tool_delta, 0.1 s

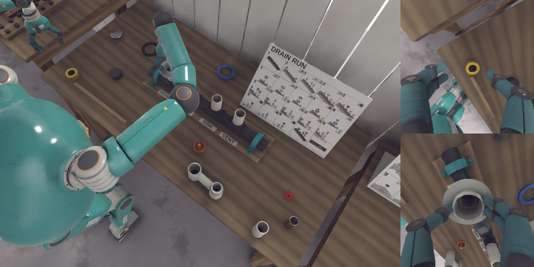R -119 935 786, 1 100 3, 86 -2 51, 51, tips 0 -33 144, 12 35 146, -12 35 146. L -643 938 904, 1 100 0, 93 -1 37, 71, tips 0 45 145, 12 -44 146, -12 -44 147. Base. Camera 1101, 0 89 45, 100 -1 0

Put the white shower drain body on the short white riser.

R499501504501499500494t500499500i500501500m500501500 L500501501500500500501t500500500i500500500m500500500 B500500500
